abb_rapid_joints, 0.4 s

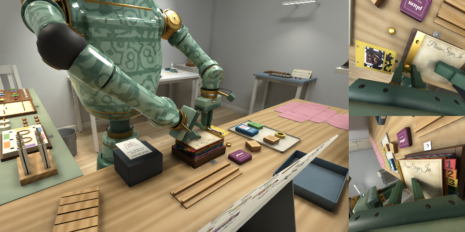R joints 83 9 -125 87 -138 -6 -53, 393 134 896, 0 84 -54, -1 -54 -84, 25. L joints 33 41 -49 119 95 -128 109, 359 206 891, -1 1 -100, 12 -99 -1, 21. Torso joints 390. Base. Camera 834 -365 1212, -71 60 -36, 64 77 3
T_ROB_R: MoveAbsJ [82.6,8.6,-125.5,86.9,-138.2,-6.2,-52.7], vmax, fine, tool0;
T_ROB_R: g_MoveTo 25.1;
T_ROB_L: MoveAbsJ [32.6,41.1,-48.8,118.7,94.8,-128.5,109.2], vmax, fine, tool0;
T_ROB_L: g_MoveTo 20.7;
Set_torso [389.9];
Set_base [0.0,0.0,0.0];

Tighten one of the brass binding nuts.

T_ROB_R: MoveAbsJ [82.7,8.4,-125.8,86.7,-138.1,-6.3,-52.4], vmax, fine, tool0;
T_ROB_R: g_MoveTo 26.0;
T_ROB_L: MoveAbsJ [31.6,40.0,-47.1,118.5,95.3,-130.7,54.2], vmax, fine, tool0;
T_ROB_L: g_MoveTo 0.0;
Set_base [0.1,0.0,0.0];
